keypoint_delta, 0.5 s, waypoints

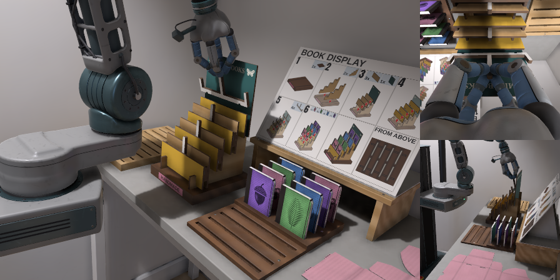R 40 170 966, 31 92 24, 7 -28 96, 7, tips 0 -13 156, 13 0 157, 0 12 156, -13 0 156. Base. Camera 492, 3 36 93, 100 -8 0

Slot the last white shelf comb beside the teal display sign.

R501507501499497506498501493t500522486i466500474m500467475r534500475 B500500500
